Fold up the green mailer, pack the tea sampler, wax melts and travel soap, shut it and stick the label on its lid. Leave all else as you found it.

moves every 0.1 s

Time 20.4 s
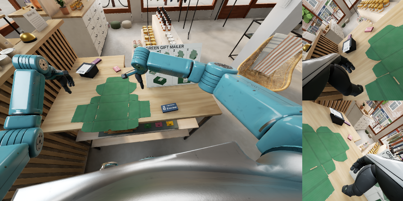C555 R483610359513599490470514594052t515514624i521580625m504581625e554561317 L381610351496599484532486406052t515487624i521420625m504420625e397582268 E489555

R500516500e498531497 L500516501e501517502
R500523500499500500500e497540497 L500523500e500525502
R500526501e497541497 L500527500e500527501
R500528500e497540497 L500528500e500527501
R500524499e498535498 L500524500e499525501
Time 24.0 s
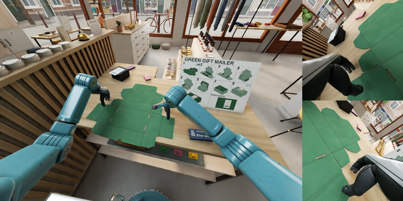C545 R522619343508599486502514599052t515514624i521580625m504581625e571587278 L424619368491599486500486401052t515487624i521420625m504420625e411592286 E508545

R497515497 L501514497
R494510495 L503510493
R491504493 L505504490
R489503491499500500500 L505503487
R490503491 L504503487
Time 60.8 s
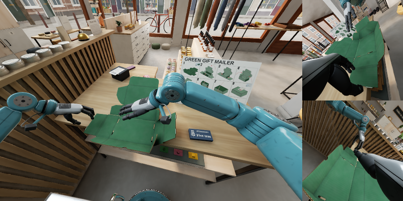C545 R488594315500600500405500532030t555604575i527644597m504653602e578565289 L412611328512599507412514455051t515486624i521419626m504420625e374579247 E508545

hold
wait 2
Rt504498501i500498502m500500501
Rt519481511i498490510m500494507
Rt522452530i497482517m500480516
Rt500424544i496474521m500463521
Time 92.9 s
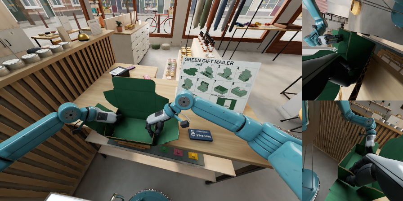C545 R502613309495595470402500518000t517540625i525553626m504553624e588574281 L450617336511578561402500517000t515459624i521447625m504447626e377581257 E508545

R501510515485500503500 L502503506
R501509517487501502500t500519492i495484493m500495498 L502503511499501500500
R502505517492501501500e489498506 L503504515
R503503515498501500500e494495506 L503504517500502501500
R503502515501501500500t502519492i498485493m501493496 L504504518
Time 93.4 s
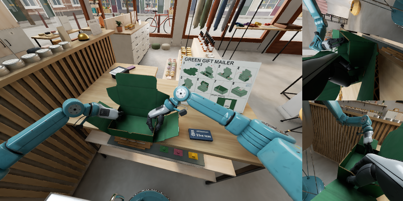C545 R503615316492590456402500519000t515541624i520553626m504554625e581574284 L451617342512578561402500520000t515459624i521447625m504447626e380583262 E508545

R502502516501502500500 L504504519499502500500
R502502515500502500500 L504504517
R503502513i501487494m500494497 L503504515
R502501509 L503504511500501500500
R501501506 L502504507
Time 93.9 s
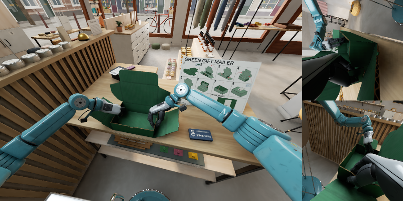C545 R504615321491589456402500521000t515541624i520553625m504553624e578572286 L453617349514578561402500522000t515459624i521447625m504447626e385585268 E508545

hold
hold
hold
L500507500507500499500
R500501501500501500500 L500509498514500498500
L499510497517500497500
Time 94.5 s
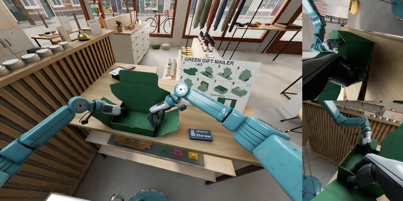C545 R504615322491590457402500521000t515541624i521553625m504553624e578572286 L453617349515574566402500522000t515459624i521447625m504447626e384586265 E508545

R500502501 L499510498518500496500
L499510498517500497500
L499510498515500498500
L499508500509500499500
L499509500t503477490i499512494m501509495
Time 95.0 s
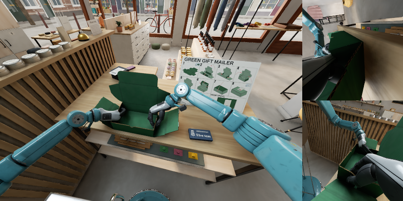C545 R504615322490590457402500522000t515541624i521553625m504553624e578572286 L453618348518552584402500521000t515460624i521448625m504447626e383589255 E508545

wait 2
Rm501493497
Rt502514495i499489496m500495497
Rt501505499i500496499m500498499
Rt500499500i500501500m500501500
Rt500499500i500501500
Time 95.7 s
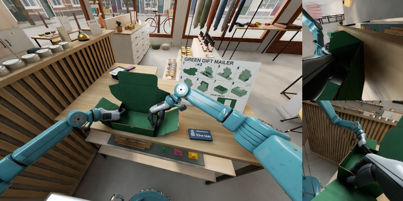C545 R504615322490590457402500522000t515539625i521554626m504554624e578572286 L452618348517553583402499520000t515459624i522448624m504447626e383589256 E508545

Rt500499500i500502500m500502500
Rt500498500i500502500m500503500
Rt500494499i500507499m500506500
R499500501t500493499m500506500
Rt500495500m500504501
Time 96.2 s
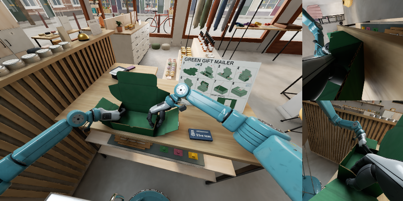C545 R504615322490590457402500522013t515533624i521560625m504560624e578572286 L452618348517553583402499521000t515459624i522447624m504447626e383589255 E508545

Rm500502501
Ri500501501
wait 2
R501488507t500495500i500505500m500506500
R503476512501500500500t500489500i500511500m500511500
R509470513503500500500t500485500i500515500m500516500
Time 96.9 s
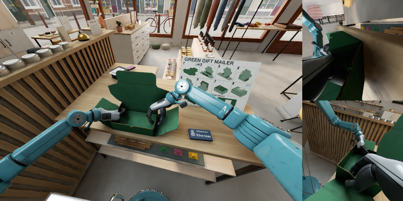C545 R504610324490590458402500522025t515527625i521567626m504567625e578570287 L452618348517553583402499521000t515459624i522447624m504447626e383589255 E508545

R518471508505500501500t500486500i500514500m500514500
R531475500510501502500
R541480493514501503500e551495478
R546483489516501504500m500501500e555497470
R547483489517501504500e552497465
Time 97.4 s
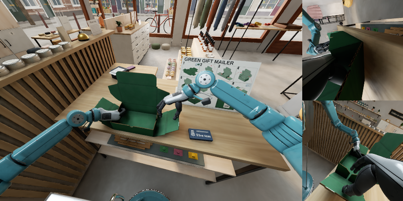C545 R518599324487596474403493523052t515514625i521580626m504581625e597566279 L452618348517553583402499521000t515459624i522447624m504447626e382589255 E508545

R547484489517501504500e547497461 L501509500504501499500
R546487489516501504500e542496458
R541501490513501506500
R535517492510501508500
R523530496506500508500
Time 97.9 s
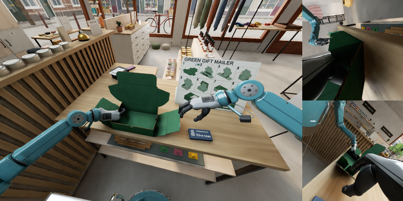C545 R543596319476597504405475521052t515513625i521581626m504581625e617567257 L452618348518553583402500521000t515459624i522447624m504447626e383589256 E508545

R510535499503500508500
R495529502501500506500
R484518504500500503500
R477502506
R473492505
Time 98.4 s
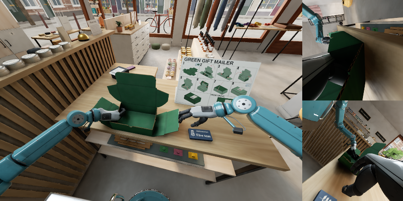C545 R541606320467594508408466520050t515513625i521581626m504575624e616573254 L452618348518552583402499521000t516459624i522447625m504448625e382589255 E508545

R470488506499499497500m500506502
R469490506498499495500m500508502
R467495506497500493500m499510502e485493527 L501508499
R467501505496500492500m499511503
R468507505496501492500m499510503
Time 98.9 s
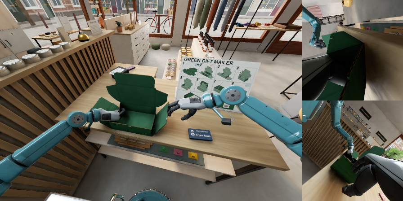C545 R529597323469595509407468520051t515513625i521580626m505578624e610570265 L452618349518551584402499521000t516459624i522446625m504448625e383589256 E508545

R469513505496501491500m499504502
R470503507497502493500m499499501
R474497505498502494500m500498500
R484498503m500497500
Rm500498499
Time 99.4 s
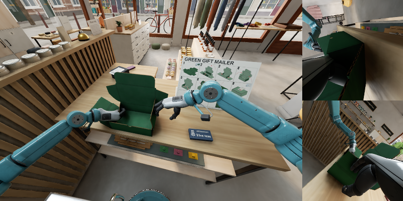C545 R514598325479598505405479523054t515513625i521580626m503583627e601570274 L452618348518551584402499521000t516459624i522446625m504448625e383589255 E508545

R499500501m500498499
hold
Rm501500499
R495501502m501500499
R486501504
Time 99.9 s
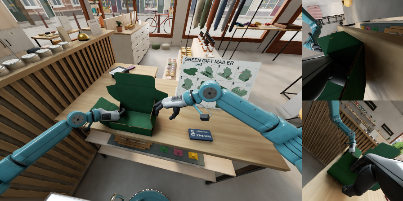C545 R514598325479598505405479524052t515513625i521580626m504579625e601570275 L452618348518551584402499521000t516459624i522446625m504448625e383589255 E508545

R480502506501500499500
R479504509504500499500
R481508510506500499500m500504501
R483513511507500498500
R486517510508500498500i500504500
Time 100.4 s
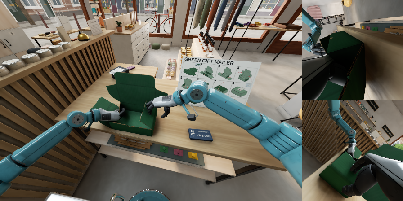C545 R504601329481598512405479522051t515513625i521577625m504581625e593571279 L452618348518551584402499521000t516459624i522446625m504448625e383589255 E508545

R490520510509500498500i500505500m500499500
R494522509509500497500i500505500m500499500
R498523508508500497500
R502524506508500497500i500502500
R507524504509501498500e506508491
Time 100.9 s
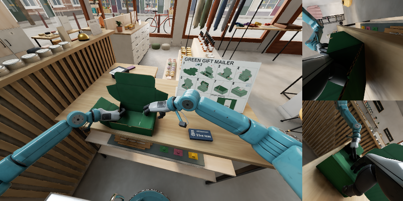C545 R502611334485595526404479518054t515513625i521583625m504581625e591576278 L452618348518551584402499521000t516459624i522446625m504448625e383589255 E508545

R508520502507501498500
Ri500498500
hold
R502503501500500499500i500497500
Ri500497500m499499500
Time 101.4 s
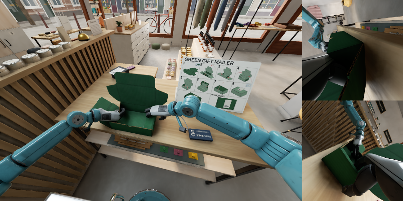C545 R504615334486593533404479518054t515513625i521583625m504581625e593577276 L452618348518551584402499521000t516459624i522446625m504448625e383589255 E508545

Ri500496500
hold
Rt500501500i500498500
R500504502499500499500t500505500i500499500m501500500
R500507503498501498500i499500500
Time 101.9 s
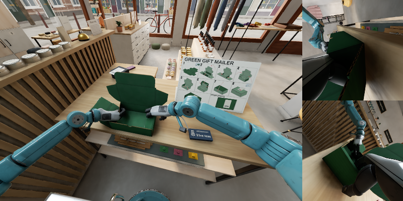C545 R504616334487594532404480518052t515514625i521582625m504580625e592577276 L452618348518551584402499521000t516459624i522446625m504448625e383589255 E508545

R499509504498501497500t500505500i499500500
R499510504498501497500t500504500i500499500
R499509505497501498500t500504500i501499500
R499508505497501498500t500504500
R500506504t500504500
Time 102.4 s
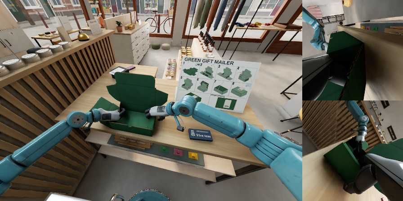C545 R504620336491595529403484520047t515520625i521583625m505581625e589577278 L452618348518551584402499521000t516459624i522446625m504448625e383589255 E508545

R500504503t500504500
R501502502t500504500
Rt500504500
R501501501t500504500
R501501501t500504500
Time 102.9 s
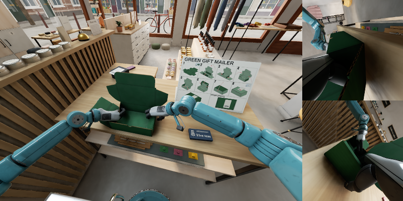C545 R504621337491596528403485520040t515527625i522583625m505581625e589578278 L452618348518551584402499521000t516459624i522446625m504448625e383589255 E508545

R502501501t500504500
Rt500504500m499500500
Rt500504500
Rt500503500
Rt500504500
